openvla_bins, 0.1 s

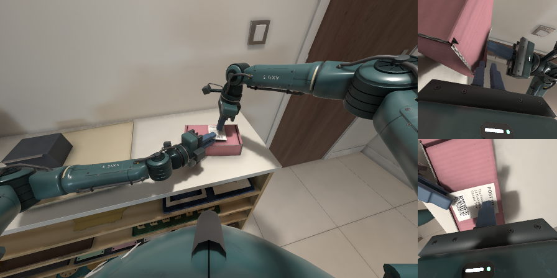R 43 -49 577, -22 70 68, -3 -70 71, 0. L 11 -4 519, 69 -37 62, 11 -80 -60, 13. Base. Head 0 43. Camera 432, 0 -73 -68

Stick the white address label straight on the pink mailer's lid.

128 128 128 128 128 128 0 125 130 125 128 128 128 31 128 128 128 128 128
